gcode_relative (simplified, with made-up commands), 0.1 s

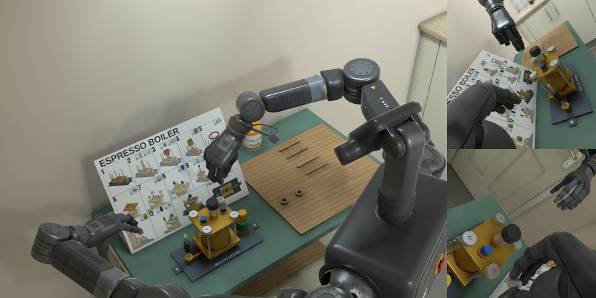R 517 -137 214, 20 0 -98, 12 99 2, 8, tips 16 34 125, 24 57 126, 7 57 126, -10 42 59, -21 41 54. L 597 194 209, -3 -28 -96, 10 95 -28, 96, tips 15 12 123, 21 -106 124, 4 -106 125, -13 -107 122, -28 -104 102. Base. Camera -147 727 1281, 45 -60 -66, -83 -56 -6

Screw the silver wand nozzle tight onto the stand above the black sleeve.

T1 G91 G1 X1.3 Y22.9 Z6.6 A-0.2 B-0.5 C3.3 S0.0
T2 G91 G1 X0.1 Y0.3 Z-0.1
